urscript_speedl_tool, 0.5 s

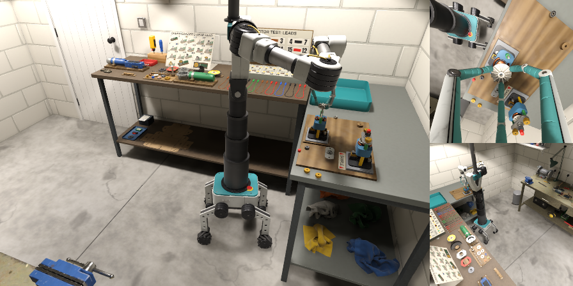R 525 617 1278, 0 100 0, 93 0 -36, 45, tips 0 -29 199, 25 14 199, -25 14 199. Base. Camera 1658, -1 54 84, 100 2 0

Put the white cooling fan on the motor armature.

speedl(in_tool([-0.001, -0.001, 0.015, 0.00, 0.00, 0.00]), a=5)
rq_move(211)
set_thumb([0.000, 0.000, 0.000])
set_index([0.000, 0.000, 0.000])
set_middle([0.000, 0.000, 0.000])
set_base([0.000, 0.000, 0.000])
